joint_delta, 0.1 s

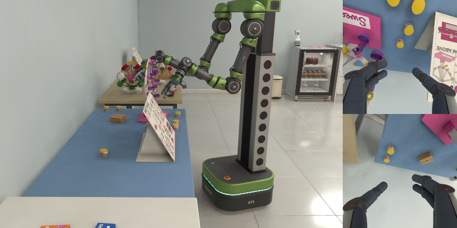R joints 5 18 100 -26 -65 -94, 732 -288 250, 71 20 -67, -27 96 0, 52, tips 0 -35 145, 12 34 147, -12 34 147. L joints -12 11 110 -41 -86 -85, 642 182 219, 60 -10 -80, 18 98 0, 52, tips 0 35 146, 12 -34 146, -12 -34 147. Torso joints 594. Base. Camera 1198 2136 706, -28 -92 -29, -96 29 0

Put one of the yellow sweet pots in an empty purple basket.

R499498496498505503501t500500500i500501501m500500500 L500498496499504504501t500500500i500500501m500500500 T475 B500500500
